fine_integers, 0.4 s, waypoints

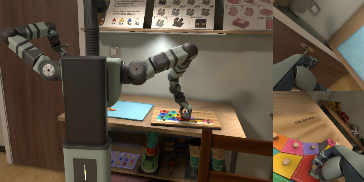R 334 -495 818, 12 16 -98, -2 -99 -16, 7, tips 12 26 106, 20 46 105, 5 46 105, -9 35 53. L 441 300 1116, 0 0 -100, -100 0 0, 81, tips 13 10 103, 18 -89 104, 3 -89 105, -11 -90 102. Base. Camera -1097 -281 1364, 96 6 -26, 6 -100 2
33370,-49466,81770,-29768,371,-1801,707,1198,2641,10555,2021,4634,10548,525,4583,10458,-863,3451,5339,44135,30016,111559,22199,-22203,-39,8060,1262,1028,10332,1775,-8900,10427,336,-8949,10526,-1056,-9014,10209,0,0,0

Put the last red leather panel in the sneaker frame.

33479,-49337,82061,-28558,178,-2659,0,1258,3218,10428,1994,4542,10518,522,4592,10531,-861,3452,5329,44001,29857,111675,22209,-22212,-37,8060,1260,1028,10332,1776,-8900,10427,336,-8949,10526,-1057,-9013,10209,6,-5,-2
